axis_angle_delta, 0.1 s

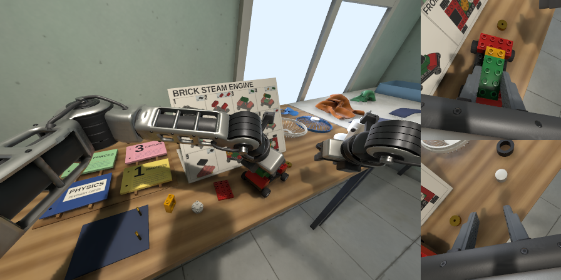R 502 -318 826, 63 -14 -77, -21 -98 0, 41. L 448 -118 829, 43 -44 -79, -72 -69 0, 31. Base. Camera 128 10 1131, 82 9 -57, 11 -99 0

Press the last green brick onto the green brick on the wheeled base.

right position: 0.0 0.0 0.0
left position: -0.2 0.1 2.9; rotation: -0.57 -0.77 -0.30 0.1; gripper: 2.0
base: 0.0 0.0 0.0
